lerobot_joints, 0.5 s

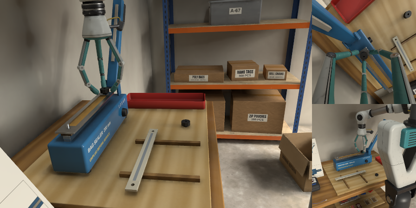R joints 100 26 -118 68 -73 72 104, 633 -114 132, 0 0 -100, -40 92 0, 38, tips 0 -25 199, 22 13 199, -22 13 199. Torso joints 439. Base. Camera 351 551 349, 18 -91 -36, -98 -17 -6
{"j1.pos": 100.3, "j2.pos": 26.1, "j3.pos": -117.6, "j4.pos": 68.3, "j5.pos": -72.8, "j6.pos": 72.0, "j7.pos": 103.9, "grip.pos": 22, "thumb_x.pos": 0.0, "thumb_y.pos": -25.5, "thumb_z.pos": 199.0, "index_x.pos": 22.2, "index_y.pos": 13.1, "index_z.pos": 198.9, "middle_x.pos": -21.9, "middle_y.pos": 12.9, "middle_z.pos": 199.2, "t1.pos": 439.0, "forward.pos": 0.0, "left.pos": 0.0, "turn_left.pos": 0.0}

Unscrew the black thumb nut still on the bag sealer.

{"j1.pos": 102.5, "j2.pos": 25.1, "j3.pos": -122.0, "j4.pos": 68.4, "j5.pos": -69.2, "j6.pos": 69.9, "j7.pos": 153.9, "grip.pos": 22, "thumb_x.pos": 0.0, "thumb_y.pos": -25.5, "thumb_z.pos": 199.0, "index_x.pos": 22.2, "index_y.pos": 13.2, "index_z.pos": 198.8, "middle_x.pos": -22.1, "middle_y.pos": 12.9, "middle_z.pos": 199.2, "t1.pos": 438.6, "forward.pos": 0.0, "left.pos": -0.1, "turn_left.pos": 0.0}
